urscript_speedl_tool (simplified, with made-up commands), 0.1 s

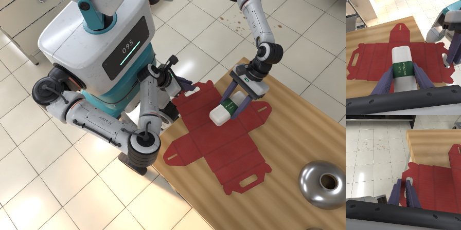R -49 1048 599, 52 82 27, 47 -1 -88, 15. L 90 978 451, -47 82 -33, -59 -1 81, 58. Base. Camera 1063, -11 91 41, 99 12 0

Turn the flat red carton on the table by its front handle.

right: speedl(in_tool([0.022, 0.002, -0.034, 0.00, 0.00, 0.00]), a=5)
right: rq_move(195)
left: speedl(in_tool([0.109, -0.066, 0.119, -0.20, 0.01, 0.30]), a=5)
left: rq_move(147)
set_base([0.000, 0.000, 0.00])
